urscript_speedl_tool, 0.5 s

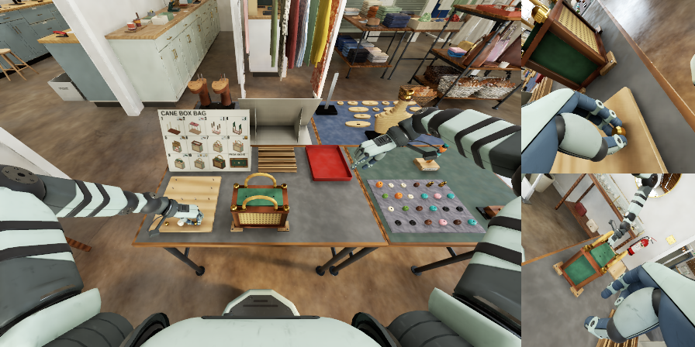R 328 430 383, -17 98 -2, -98 -17 -12, 18, tips 13 18 104, 13 61 106, 5 36 62, -8 34 56. L -264 666 293, 0 100 -1, -96 0 -27, 7, tips 12 -29 104, 20 -49 106, 5 -48 105, -9 -34 49. Base. Head 0 50. Camera 682, 0 77 64, 100 0 0

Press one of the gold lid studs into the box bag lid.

speedl(in_tool([0.001, 0.001, 0.000, 0.00, 0.00, 0.00]), a=5) # right
rq_move(199) # right
set_thumb([0.000, 0.000, 0.000]) # right
set_index([0.000, 0.000, 0.000]) # right
set_middle([0.000, 0.000, 0.000]) # right
set_ring([0.000, 0.000, 0.000]) # right
speedl(in_tool([-0.002, -0.055, -0.097, 0.00, 0.00, 0.11]), a=5) # left
rq_move(255) # left
set_thumb([0.000, 0.004, 0.002]) # left
set_index([0.000, 0.000, 0.000]) # left
set_middle([0.000, 0.000, 0.000]) # left
set_ring([0.000, 0.000, -0.002]) # left
set_base([0.000, 0.000, 0.000])
set_head([0.00, 0.00])
